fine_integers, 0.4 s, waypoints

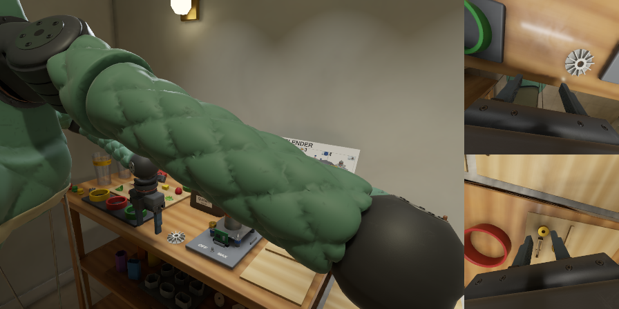R 439 -715 55, 0 0 -100, -99 -15 0, 36. L 356 -204 48, 0 -1 -100, -29 -96 1, 74. Base. Camera -314 -654 524, 93 25 -28, 27 -96 3
43854,-71509,5459,-23810,20493,-10,3623,35609,-20355,4779,31019,-4539,-5,7411,0,0,0

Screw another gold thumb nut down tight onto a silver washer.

43460,-71788,2557,-24934,19088,19,3623,35599,-20358,4778,31020,-4537,-10,7411,1,-1,1
